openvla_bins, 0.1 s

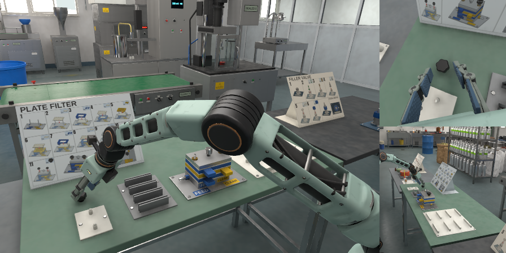R -340 204 860, -55 62 56, 48 -32 82, 54. Base. Camera 577, 2 -92 -39

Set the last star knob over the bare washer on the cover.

124 132 132 128 128 128 100 128 128 128
